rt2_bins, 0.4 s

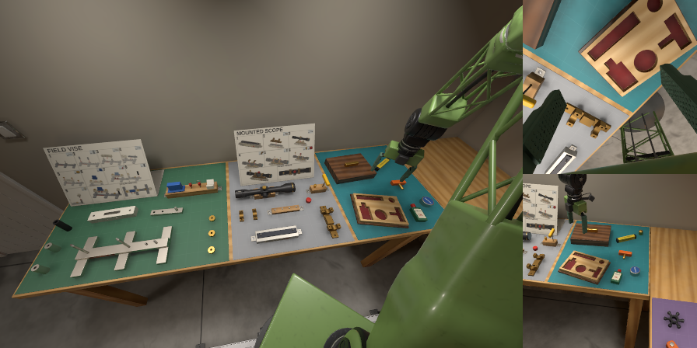R 726 44 231, 0 0 -100, 0 -100 0, 104. Base. Camera 7 235 826, 56 34 -76, 52 -86 0

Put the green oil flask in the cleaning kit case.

0 128 128 101 128 128 128 0 128 128 128
